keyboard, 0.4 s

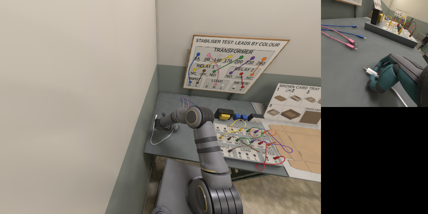R 111 767 429, 6 89 45, 97 5 -23, 2, tips 15 27 90, 16 48 91, 6 36 58. Base. Camera 765, 0 77 64, 100 0 0

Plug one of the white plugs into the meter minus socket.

> r22 s1 x2 middle 0 0 -3
